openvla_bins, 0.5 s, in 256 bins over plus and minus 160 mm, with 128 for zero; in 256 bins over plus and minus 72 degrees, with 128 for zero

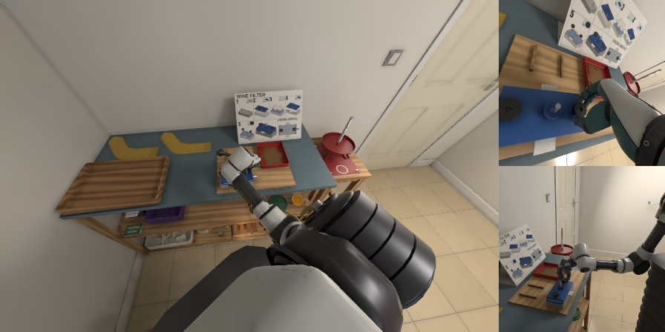R -7 19 832, -1 65 76, 36 -71 61, 23, tips 16 29 124, 23 66 125, 5 66 124, -10 41 57, -22 42 51. Base. Head -41 50. Camera 1539, 0 -64 -76

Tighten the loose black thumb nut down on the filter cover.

128 128 129 128 189 199 20 128 128 128 128 128 128 128 128 128 128 129 127 128 128 128 128 128 128 128 128
